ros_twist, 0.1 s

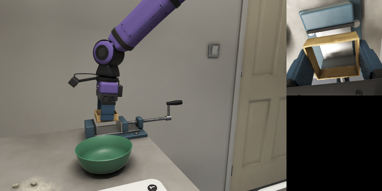R 750 460 988, -1 11 -99, 100 -1 -1, 69. Camera 129 556 1176, 92 -34 -21, -34 -94 0

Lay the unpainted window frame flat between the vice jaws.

twist: {linear: {x: -0.003, y: 0.011, z: 0.000}, angular: {x: 0.00, y: 0.00, z: 0.00}}
gripper: {position: 0.059}
